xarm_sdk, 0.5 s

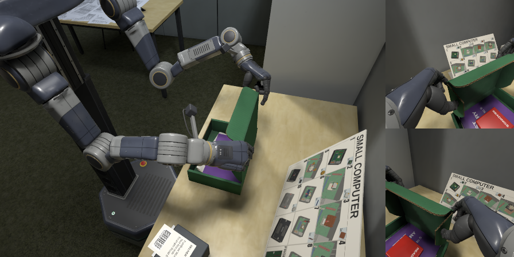R 612 -120 211, 10 53 -84, 96 16 21, 23, tips 16 19 125, 15 72 125, 7 44 74, -10 40 66, -22 39 60. L 613 118 213, 10 -53 -84, -96 16 -21, 23, tips 16 -20 125, 15 -72 125, 7 -44 74, -10 -40 66, -21 -39 60. Base. Camera 688 -553 786, -30 62 -73, 93 35 -9
right.set_servo_cartesian([612.3, -120.0, 211.5, 165.7, -29.5, 106.7])
right.set_gripper_position(205)
right.move_thumb(15.9, 19.4, 124.9)
right.move_index(15.1, 71.6, 125.0)
right.move_middle(6.6, 43.6, 74.4)
right.move_ring(-9.9, 39.9, 65.7)
right.move_little(-21.5, 39.2, 59.9)
left.set_servo_cartesian([612.8, 118.0, 212.6, -165.8, -29.5, -106.3])
left.set_gripper_position(204)
left.move_thumb(15.7, -19.7, 124.9)
left.move_index(14.8, -71.9, 125.3)
left.move_middle(6.5, -43.6, 73.7)
left.move_ring(-9.8, -40.4, 66.0)
left.move_little(-21.0, -39.5, 59.6)
base.move(0.0, 0.0, 0.0)

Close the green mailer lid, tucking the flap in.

right.set_servo_cartesian([610.5, -115.5, 211.5, 165.1, -24.9, 114.9])
right.set_gripper_position(175)
right.move_thumb(17.9, 22.9, 124.9)
right.move_index(15.0, 71.5, 125.0)
right.move_middle(6.5, 43.2, 74.1)
right.move_ring(-9.9, 39.8, 65.7)
right.move_little(-21.2, 39.3, 59.2)
left.set_servo_cartesian([611.8, 114.7, 212.2, -164.8, -24.8, -114.5])
left.set_gripper_position(178)
left.move_thumb(18.1, -22.5, 124.8)
left.move_index(14.8, -71.5, 125.3)
left.move_middle(6.5, -43.7, 73.9)
left.move_ring(-9.9, -40.2, 65.7)
left.move_little(-21.1, -39.3, 58.8)
base.move(0.0, -0.1, 0.0)
